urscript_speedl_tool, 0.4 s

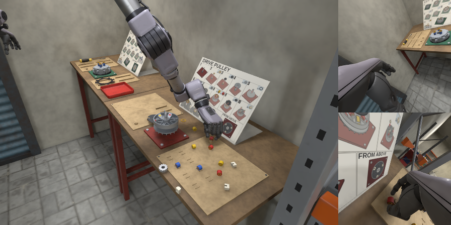R 189 573 781, -5 98 -17, 69 -9 -72, 13, tips 15 27 124, 22 66 125, 5 43 74, -11 40 66, -27 37 60. L -931 334 1314, 0 100 0, 7 0 -100, 96, tips 15 12 123, 26 -105 124, 5 -106 125, -16 -106 122, -40 -102 103. Base. Camera 594, 0 50 87, 100 0 0

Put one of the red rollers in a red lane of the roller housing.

speedl(in_tool([0.001, 0.001, 0.002, 0.00, 0.00, 0.00]), a=5) # right
rq_move(233) # right
set_thumb([0.000, 0.013, -0.001]) # right
set_index([0.000, -0.007, 0.000]) # right
set_middle([0.000, 0.000, 0.000]) # right
set_ring([0.000, 0.000, 0.000]) # right
set_little([0.000, 0.000, 0.000]) # right
speedl(in_tool([0.000, 0.000, 0.000, 0.00, 0.00, 0.00]), a=5) # left
rq_move(0) # left
set_thumb([0.000, 0.000, 0.000]) # left
set_index([0.000, 0.000, 0.000]) # left
set_middle([0.000, 0.000, 0.000]) # left
set_ring([0.000, 0.000, 0.000]) # left
set_little([0.000, 0.000, 0.000]) # left
set_base([0.000, 0.000, 0.000])
